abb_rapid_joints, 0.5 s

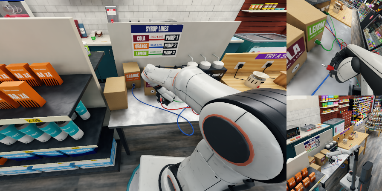R joints -20 0 116 -56 83 100, 518 49 81, 13 14 -98, 3 -99 -14, 12, tips 20 47 176, 34 83 178, 9 79 178, -15 61 79, -31 60 72. Torso joints 403. Base. Camera 22 161 622, 71 4 -70, 6 -100 0
MoveAbsJ [-19.9,-0.3,116.1,-55.8,83.4,99.8], vmax, fine, tool0;
g_MoveTo 12.1;
Set_thumb [19.7,47.4,176.0];
Set_index [33.7,82.6,177.8];
Set_middle [8.7,79.1,178.0];
Set_ring [-14.6,61.1,79.5];
Set_little [-31.2,59.9,72.3];
Set_torso [403.0];
Set_base [0.0,0.0,0.0];

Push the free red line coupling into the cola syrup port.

MoveAbsJ [-23.9,4.0,113.7,-53.3,80.0,101.4], vmax, fine, tool0;
g_MoveTo 0.0;
Set_thumb [23.9,72.4,167.5];
Set_index [31.5,71.2,173.8];
Set_middle [7.9,66.2,172.1];
Set_ring [-14.5,60.9,79.5];
Set_little [-30.6,59.8,72.3];
